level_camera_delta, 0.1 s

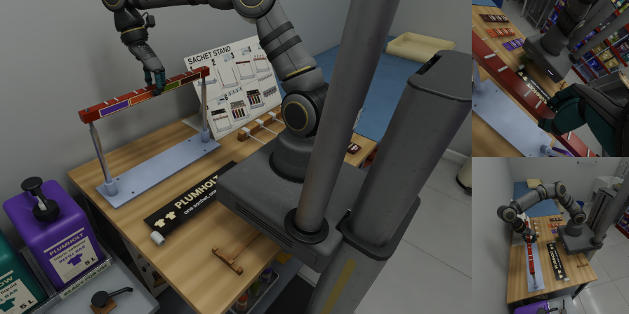R -203 354 720, -15 98 14, 72 20 -66, 17, tips 13 26 104, 18 55 105, 4 56 105. Base. Camera 628, 3 63 78, 100 -4 0

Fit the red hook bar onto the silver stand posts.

R499524499500500500485t502520493i499485495m500492497
